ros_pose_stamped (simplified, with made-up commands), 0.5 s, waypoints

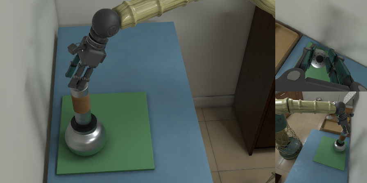R 1043 90 358, 46 19 -87, 38 -92 0, 40. Camera 740 1063 1317, 7 -70 -71, -99 -10 0
pose: {position: {x: 1.0435, y: 0.0896, z: 0.3583}, orientation: {x: -0.948, y: -0.189, z: -0.250, w: 0.049}}
gripper: {position: 0.0398}

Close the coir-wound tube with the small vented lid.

pose: {position: {x: 1.0291, y: 0.0831, z: 0.3833}, orientation: {x: -0.947, y: -0.193, z: -0.252, w: 0.050}}
gripper: {position: 0.1116}
